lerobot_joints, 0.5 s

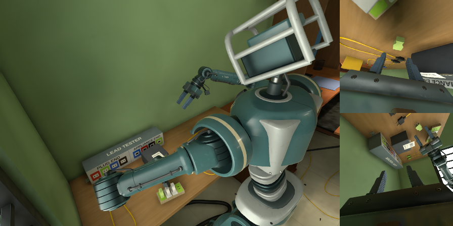R joints 73 33 -64 101 -90 65 -16, 485 10 301, 14 69 -71, -98 19 -1, 54. L joints 65 71 -111 123 -137 17 14, 354 179 55, 35 -57 -74, 86 52 1, 54. Torso joints 453. Base. Camera -216 539 814, 71 -45 -54, -58 -81 -9
{"right_j1.pos": 72.5, "right_j2.pos": 32.6, "right_j3.pos": -63.8, "right_j4.pos": 101.4, "right_j5.pos": -90.1, "right_j6.pos": 65.1, "right_j7.pos": -16.1, "right_grip.pos": 49, "left_j1.pos": 65.3, "left_j2.pos": 71.1, "left_j3.pos": -111.5, "left_j4.pos": 123.1, "left_j5.pos": -136.8, "left_j6.pos": 17.3, "left_j7.pos": 14.4, "left_grip.pos": 49, "t1.pos": 453.1, "forward.pos": 0.0, "left.pos": 0.0, "turn_left.pos": 0.0}

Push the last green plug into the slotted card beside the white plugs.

{"right_j1.pos": 72.5, "right_j2.pos": 32.6, "right_j3.pos": -63.8, "right_j4.pos": 101.4, "right_j5.pos": -90.1, "right_j6.pos": 65.0, "right_j7.pos": -16.1, "right_grip.pos": 49, "left_j1.pos": 56.4, "left_j2.pos": 67.5, "left_j3.pos": -107.2, "left_j4.pos": 117.2, "left_j5.pos": -143.9, "left_j6.pos": 14.5, "left_j7.pos": 18.1, "left_grip.pos": 49, "t1.pos": 453.1, "forward.pos": -0.2, "left.pos": 0.0, "turn_left.pos": 0.0}
